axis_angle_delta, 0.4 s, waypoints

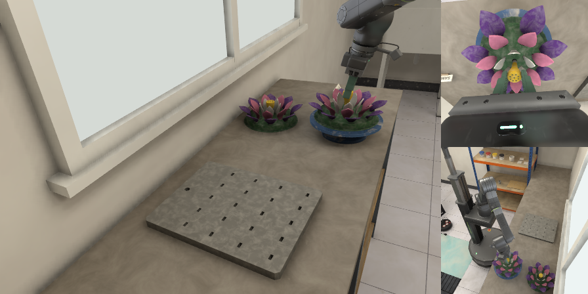R 471 -462 143, 20 0 -98, -2 100 0, 29. Base. Camera 302 566 547, 46 -73 -50, -87 -49 -8

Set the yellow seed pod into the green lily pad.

position: 0.0 -0.1 -1.0; gripper: 2.3
base: 0.0 0.0 0.0
